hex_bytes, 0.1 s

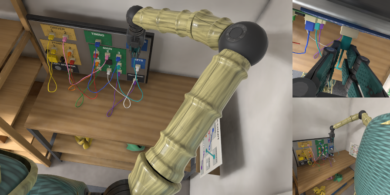R 10 822 760, 1 100 8, 99 0 -13, 15. Camera 1954, 7 85 52, 100 -8 0

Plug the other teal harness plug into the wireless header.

80680080080480E7FEC25
